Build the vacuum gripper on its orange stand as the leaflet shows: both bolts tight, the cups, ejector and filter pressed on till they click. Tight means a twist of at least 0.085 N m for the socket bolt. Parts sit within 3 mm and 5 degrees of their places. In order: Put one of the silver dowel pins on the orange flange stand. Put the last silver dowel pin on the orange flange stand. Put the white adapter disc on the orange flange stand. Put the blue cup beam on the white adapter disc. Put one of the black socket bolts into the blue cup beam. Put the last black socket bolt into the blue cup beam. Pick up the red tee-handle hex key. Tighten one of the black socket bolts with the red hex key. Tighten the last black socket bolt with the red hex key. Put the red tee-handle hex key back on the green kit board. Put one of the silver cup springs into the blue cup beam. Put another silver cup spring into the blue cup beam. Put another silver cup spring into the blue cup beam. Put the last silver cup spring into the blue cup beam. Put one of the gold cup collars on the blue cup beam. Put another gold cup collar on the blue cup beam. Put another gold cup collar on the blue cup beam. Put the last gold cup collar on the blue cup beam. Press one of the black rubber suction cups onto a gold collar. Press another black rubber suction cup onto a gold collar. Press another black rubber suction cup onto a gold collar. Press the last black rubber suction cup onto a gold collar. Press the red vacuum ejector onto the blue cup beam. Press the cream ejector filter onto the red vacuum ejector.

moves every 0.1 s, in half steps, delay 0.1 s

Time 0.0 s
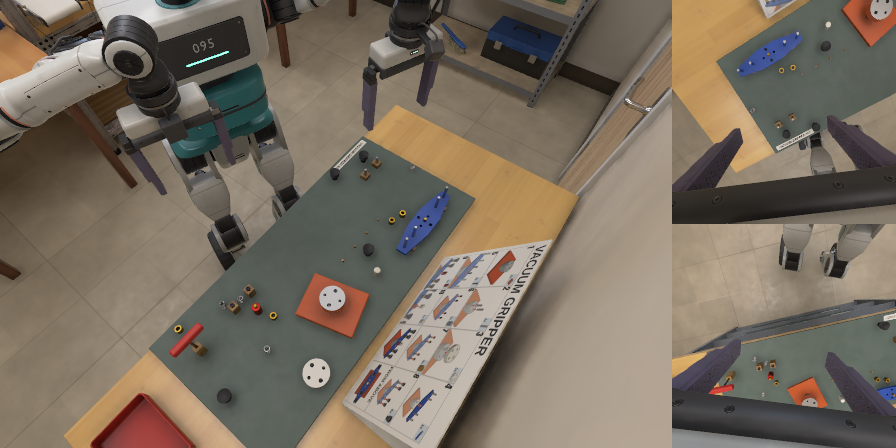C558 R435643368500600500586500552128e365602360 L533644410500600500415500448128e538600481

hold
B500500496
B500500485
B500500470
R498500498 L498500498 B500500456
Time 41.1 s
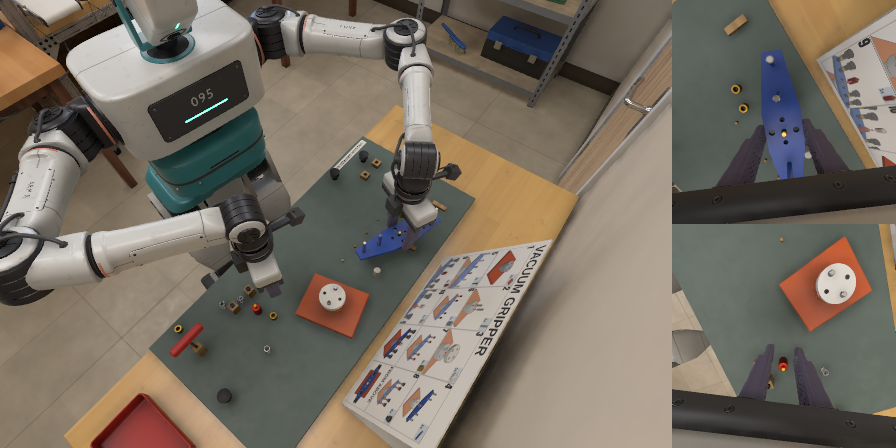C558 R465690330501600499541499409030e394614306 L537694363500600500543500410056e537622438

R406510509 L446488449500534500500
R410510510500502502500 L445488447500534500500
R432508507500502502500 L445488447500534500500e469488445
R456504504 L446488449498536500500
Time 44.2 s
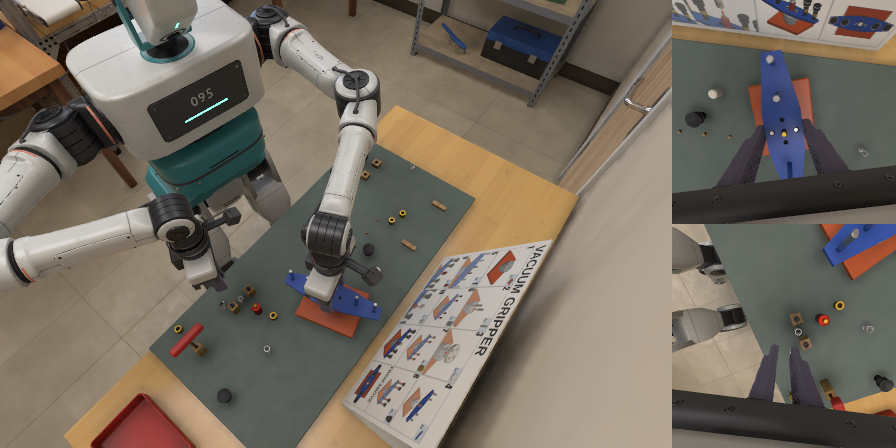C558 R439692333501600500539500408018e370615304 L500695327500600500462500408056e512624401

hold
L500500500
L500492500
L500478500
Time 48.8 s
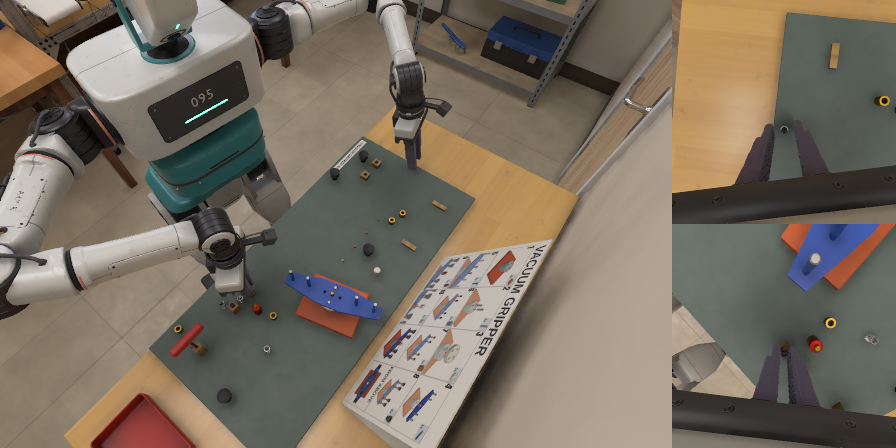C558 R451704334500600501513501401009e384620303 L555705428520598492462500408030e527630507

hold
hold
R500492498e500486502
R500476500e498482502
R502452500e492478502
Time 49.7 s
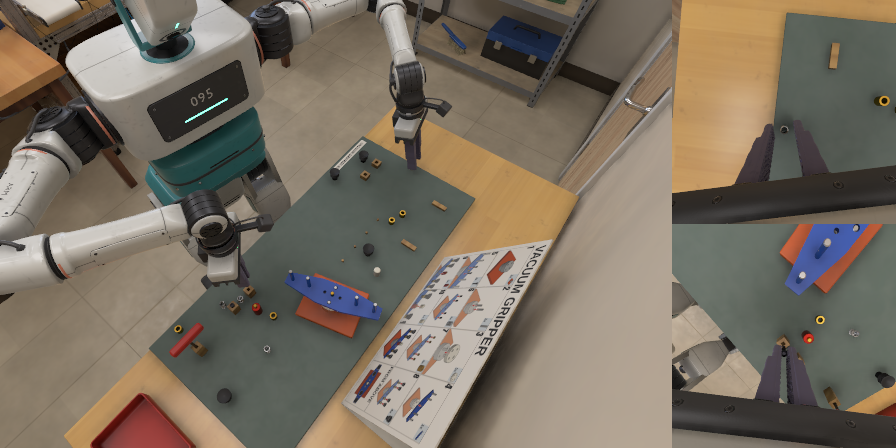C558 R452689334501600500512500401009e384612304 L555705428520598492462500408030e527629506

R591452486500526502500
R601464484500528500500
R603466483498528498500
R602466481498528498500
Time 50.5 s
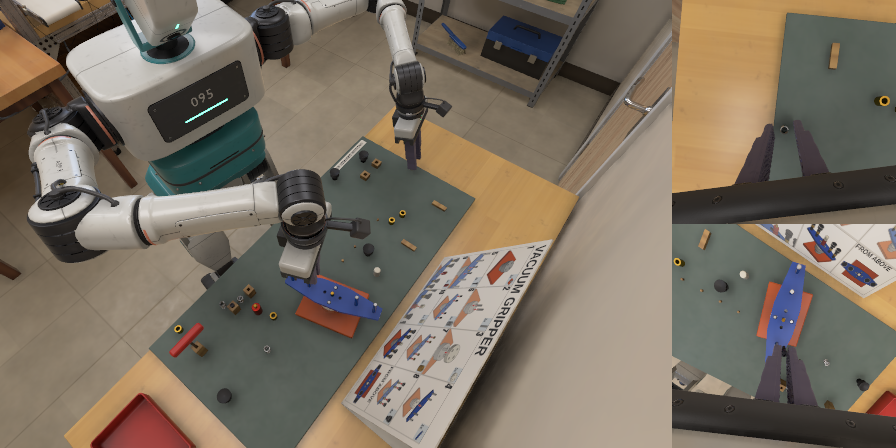C558 R493670327499600501472501404009e419606320 L555705428520598492462500408030e527629506

R541566491
R513584495
R501568496500502498500
R500540498
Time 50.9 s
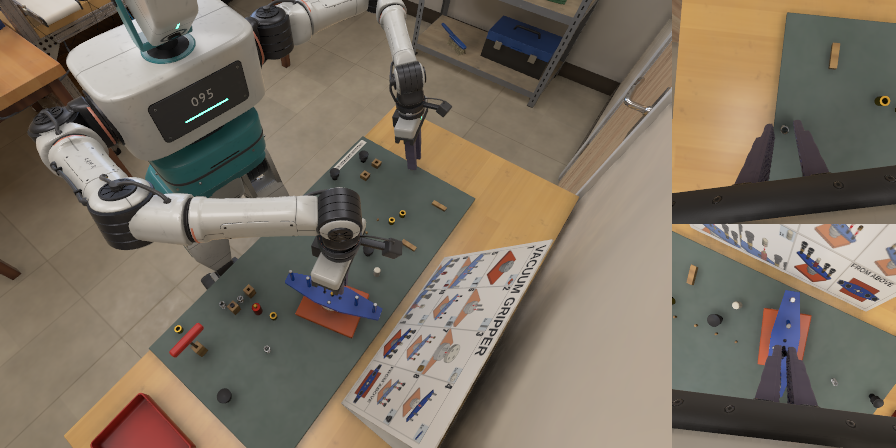C558 R504681326500600500462500407009e429613326 L555705428520598492462500408030e527629506

R500516500500500500500
hold
hold
R500502500
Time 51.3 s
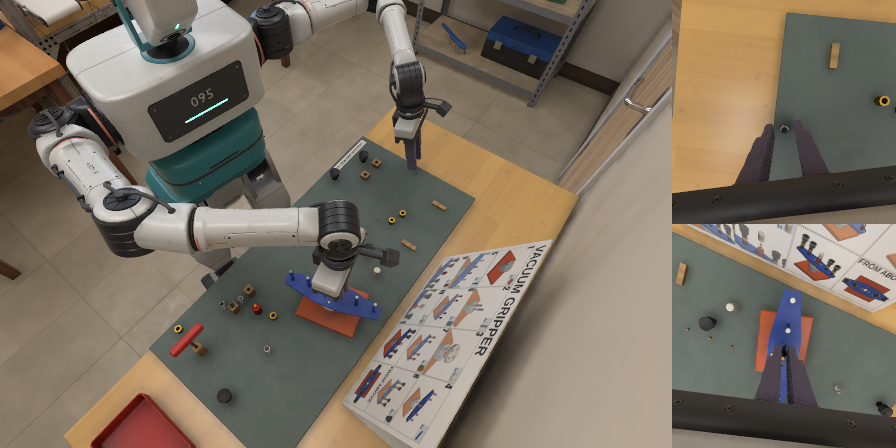C558 R504686325500600500462500408009e429616325 L555705428519598492462500408030e527629507

R500504500
R500508500
R498510500
R498510500
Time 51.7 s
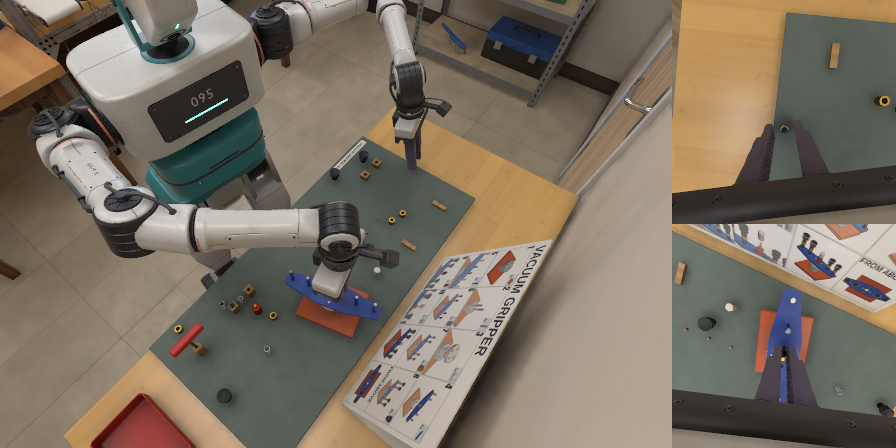C558 R504687326500600500462500408009e429616325 L555705428519598492462500408030e527629507

R500508498
R500508498
R500510500
R500510500
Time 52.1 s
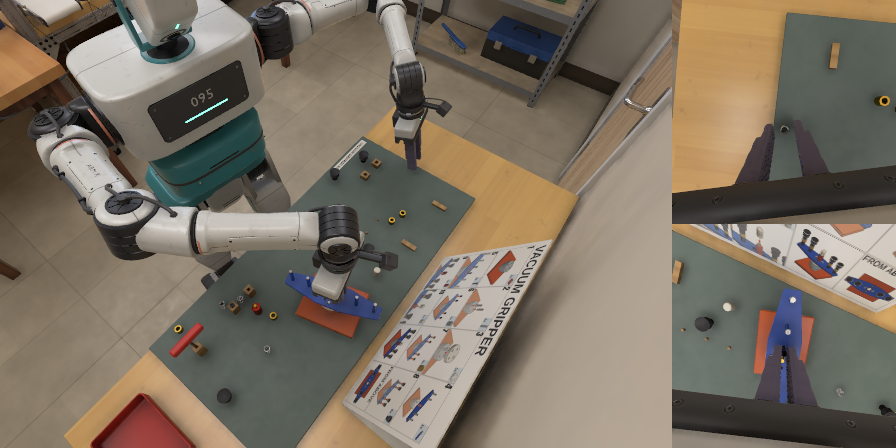C558 R504689325500600500462500408009e429617325 L555705428519598492462500408030e527629507

R500510500
R500510500
R500510500
R500508500
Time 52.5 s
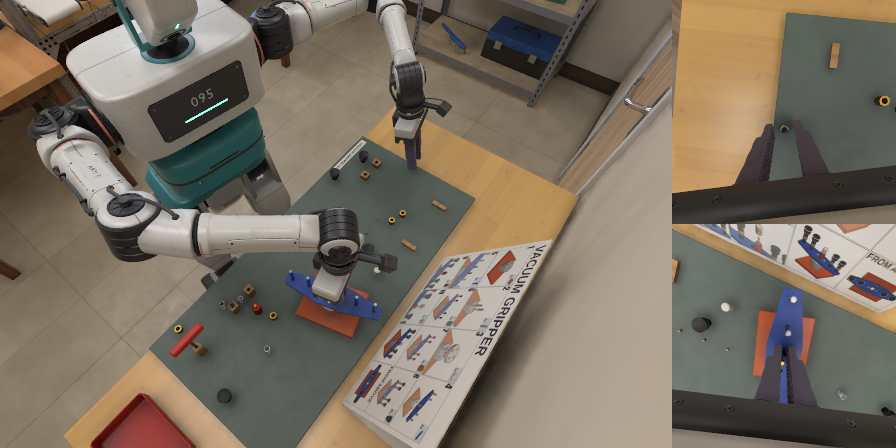C558 R504691325500600500462500408009e429618325 L555705428519598492462500408030e527629507

R500508500
R500508500
hold
hold
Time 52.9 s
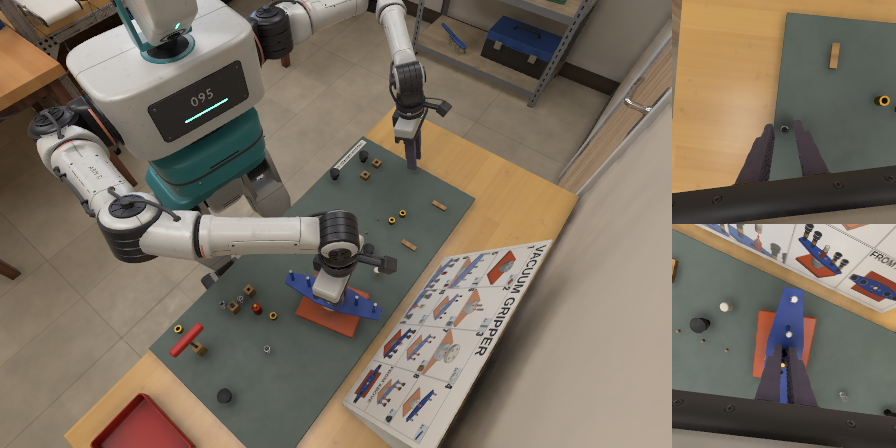C558 R504693326500600500462500408009e429619325 L555704428520598492462500408030e527629507

R502504498500500500515
R502504498500500500511
hold
hold
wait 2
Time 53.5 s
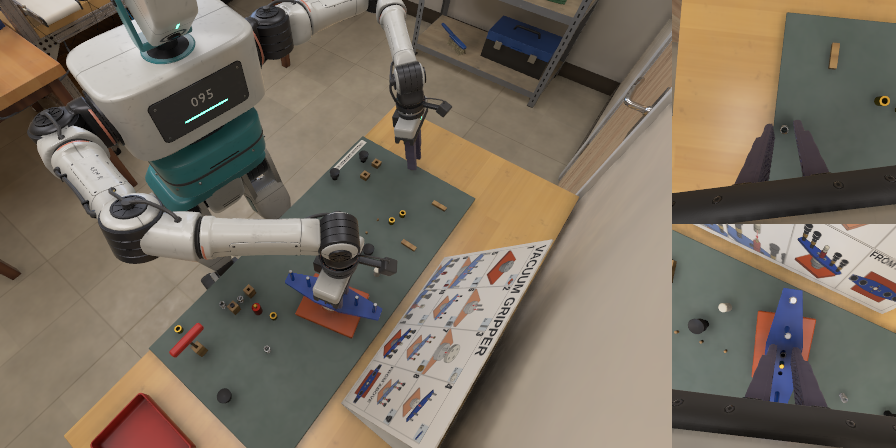C558 R504693325500600500462500408020e429619325 L555705428519598492462500408030e527629506

R500492502
R500478502
R500454500
R500426500
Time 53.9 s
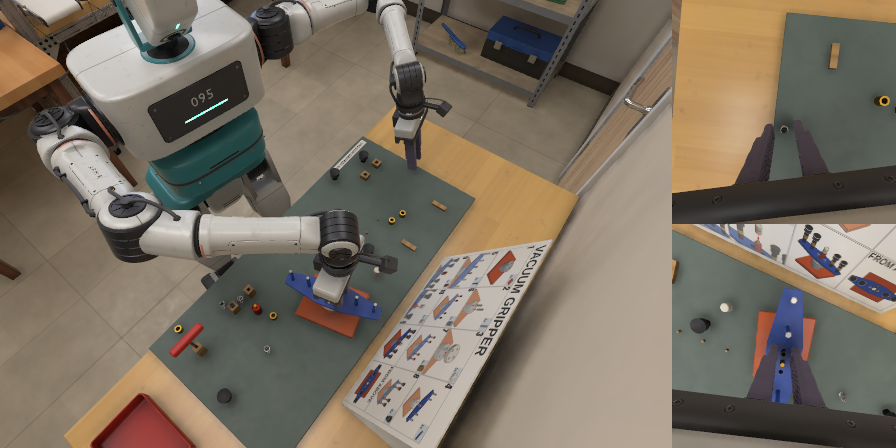C558 R504691325500600500462500408020e429618325 L555705428519598492462500408030e527629507

R484420500
R453442500e453454472
R423476496
R407510496
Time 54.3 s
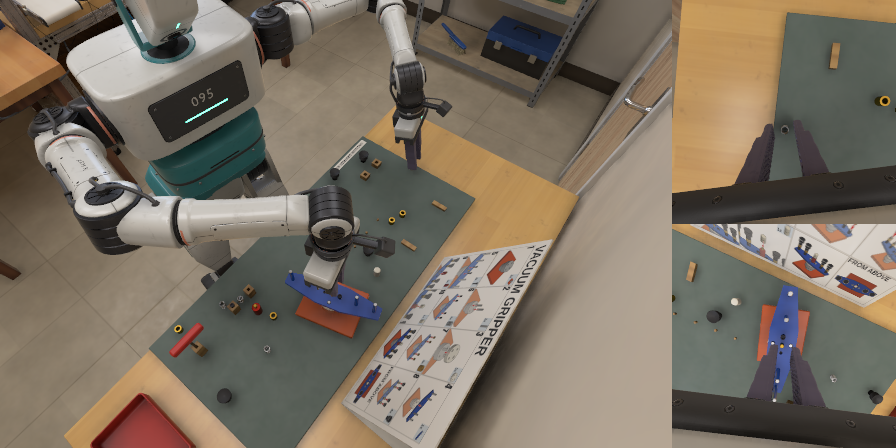C558 R499676325500600500462500408020e424609323 L555705428519598492462500408030e527629507

R401530497
R399536498
R399538498
R399538498
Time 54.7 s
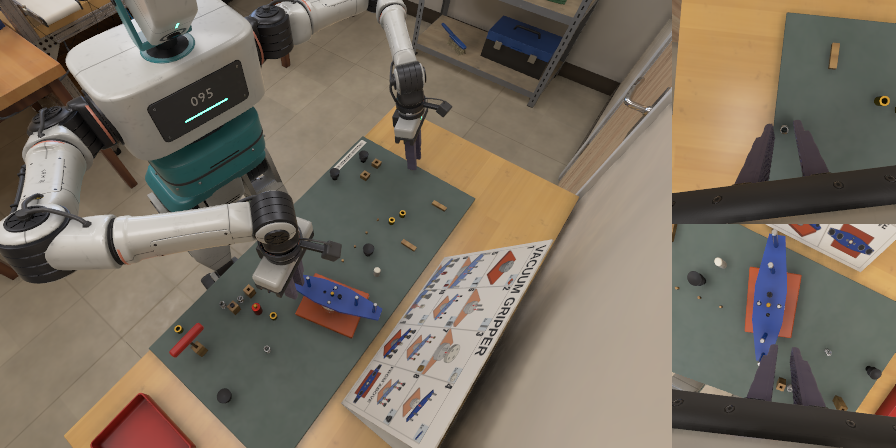C558 R479680325501600500462500408020e404608311 L555705428519598492462500408030e527629506

R399538498
R400536500
R405542498
R420552497
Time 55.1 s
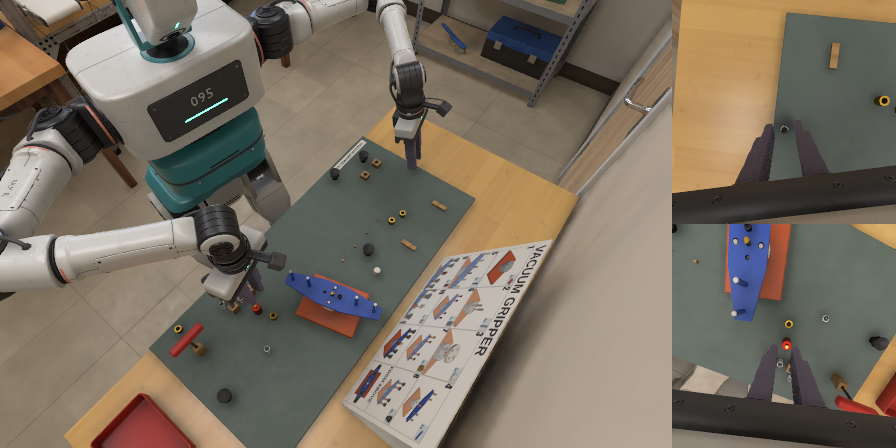C558 R457689324501600500462500408020e384611305 L555705428519598492462500408030e527629507

R440556499e454520496
R471548500
R494530501
R500514500
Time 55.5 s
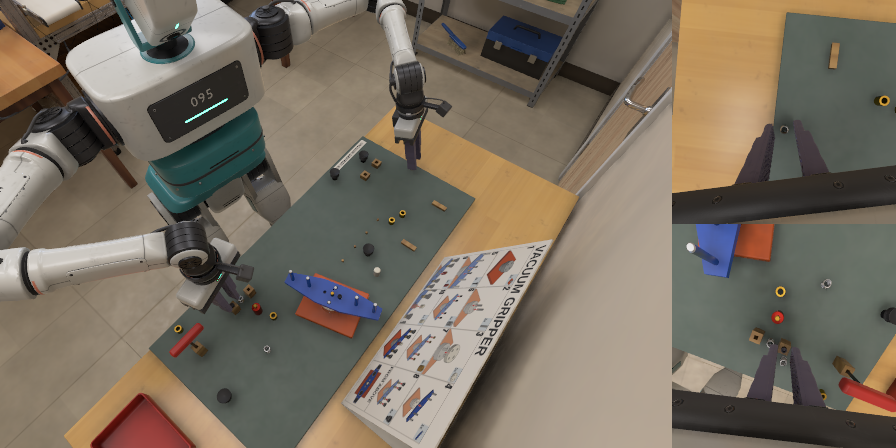C558 R444700324500600500462500408020e373615303 L555705428519598492462500408030e527629507

hold
hold
R500500500
R500502500
R498504500
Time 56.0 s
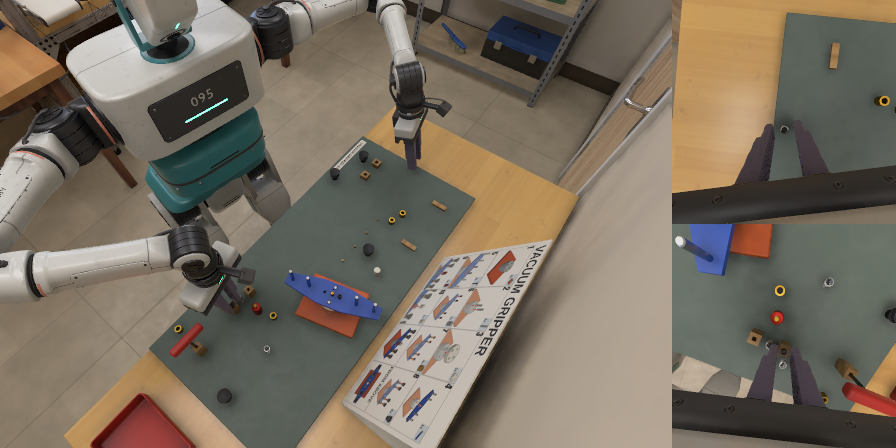C558 R444701324500600500462500408020e374616303 L555705428519598492462500408030e527629507

R498506500
R498508500
R498510500
R500508500
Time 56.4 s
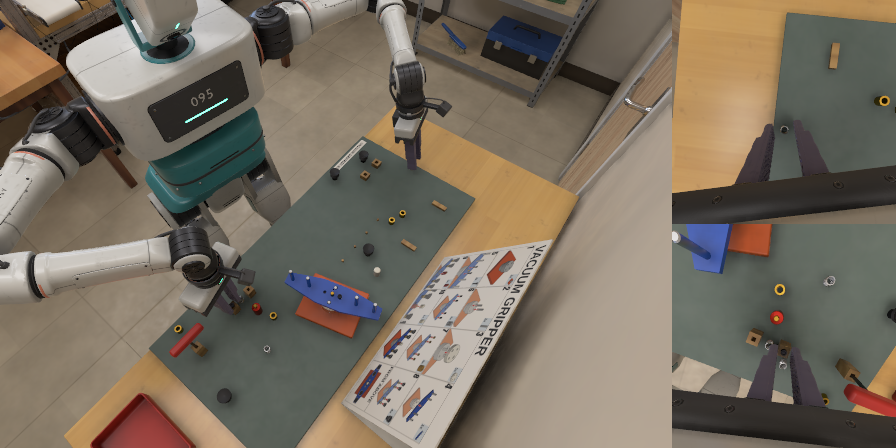C558 R443703324500600500462500408020e374617303 L555705428519598492462500408030e527629507

R500506500
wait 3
R500500500500500500480
hold
hold
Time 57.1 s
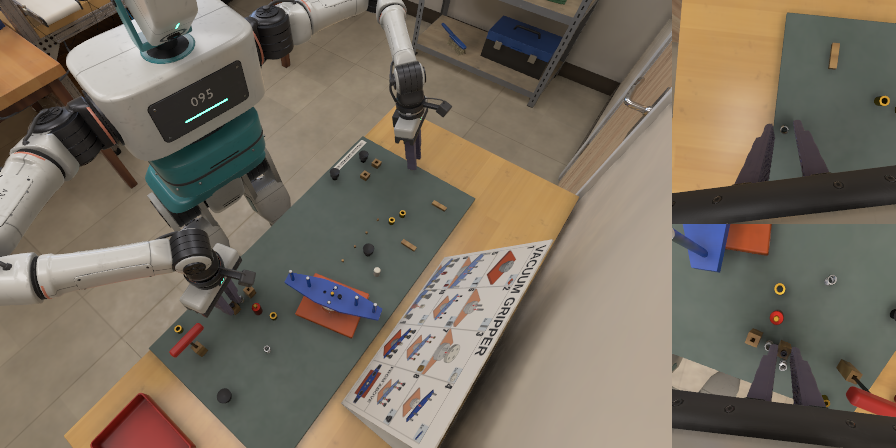C558 R443704324500600500462500408020e374617303 L555705428519598492462500408030e527629506

hold
hold
hold
R500494500
R500480500
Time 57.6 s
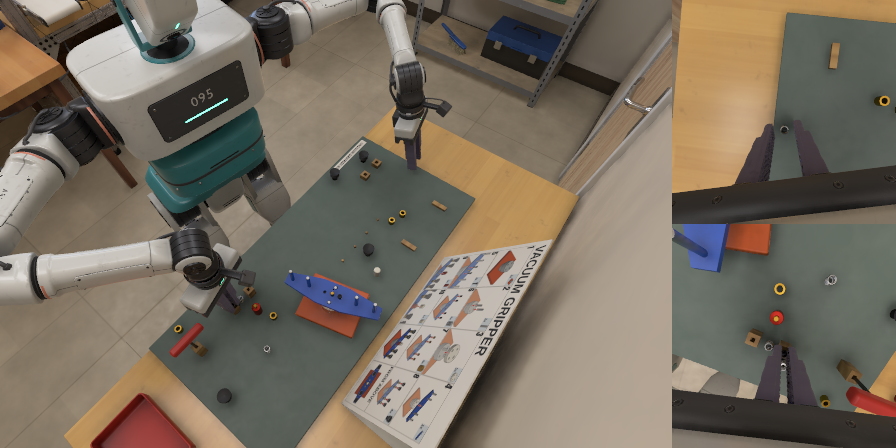C558 R443704324500600500462500408009e374618303 L555705428519598492462500408030e527629506

R502458500
R508432500
R528422504
R557434506
